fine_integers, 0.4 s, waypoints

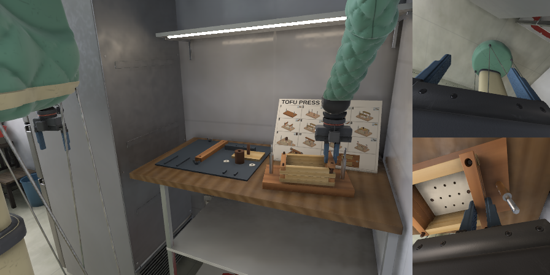R 526 -811 903, 0 0 -100, -5 -100 0, 17. L 366 228 965, 0 0 -100, 0 -100 0, 110. Base. Camera -425 -631 1265, 92 27 -28, 26 -96 -5
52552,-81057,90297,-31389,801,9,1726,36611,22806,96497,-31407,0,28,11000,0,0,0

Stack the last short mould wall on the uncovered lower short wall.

52532,-81262,89760,-31410,799,730,27,36616,22802,96498,-31415,0,26,11000,0,1,0
